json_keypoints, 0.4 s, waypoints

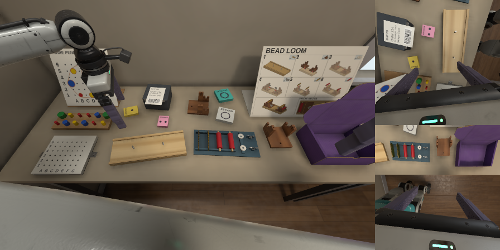R 301 -322 1119, 0 0 -100, 0 -100 0, 128. L 449 298 960, 0 0 -100, -91 -42 0, 128. Base. Head 8 55. Camera 142 11 1354, 57 8 -81, 15 -99 0
{"right": {"points": [300.6, -322.1, 1239.4, 300.6, -248.1, 1119.4, 300.6, -396.1, 1119.4]}, "left": {"points": [449.5, 298.5, 1079.7, 382.2, 267.0, 959.9, 516.6, 329.1, 959.6]}, "base": [0.0, 0.0, 0.000], "head": [0.146, 0.952]}

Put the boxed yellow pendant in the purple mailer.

{"right": {"points": [300.5, -322.1, 1239.6, 300.5, -248.2, 1119.5, 300.5, -396.2, 1119.6]}, "left": {"points": [515.7, 329.4, 1046.8, 467.0, 306.8, 926.6, 564.9, 352.5, 926.9]}}
